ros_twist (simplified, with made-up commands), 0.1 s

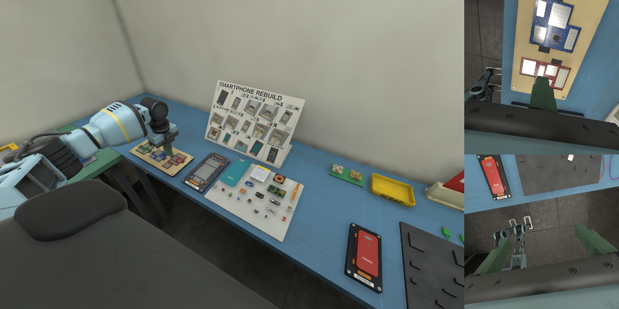R 335 -384 1142, 0 0 -100, 0 -100 0, 110. L 497 536 888, 0 0 -100, 100 -6 0, 0. Base. Head 29 43. Camera 154 40 1381, 64 35 -68, 48 -88 0

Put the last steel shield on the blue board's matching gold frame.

right_twist: {linear: {x: 0.000, y: 0.000, z: 0.000}, angular: {x: 0.00, y: 0.00, z: 0.00}}
right_gripper: {position: 0.110}
left_twist: {linear: {x: 0.000, y: 0.000, z: 0.000}, angular: {x: 0.00, y: 0.00, z: 0.00}}
left_gripper: {position: 0.000}
cmd_vel: {linear: {x: 0.000, y: -0.012}, angular: {z: -0.02}}
head: {pan: 0.00, tilt: 0.00}
